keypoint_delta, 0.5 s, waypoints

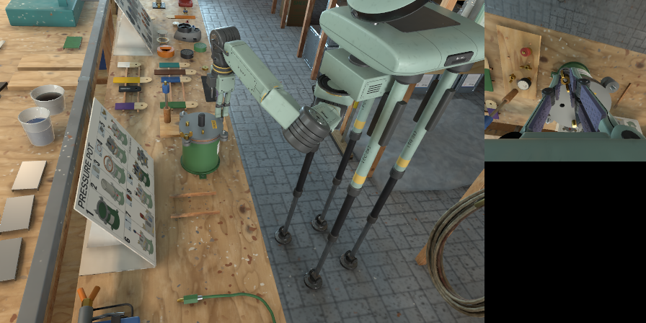R -4 694 1003, 0 100 0, 40 0 -92, 14. Base. Camera 879, 7 67 73, 100 -10 0

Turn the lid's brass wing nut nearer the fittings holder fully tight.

R499500500495500514506500487 B500500500
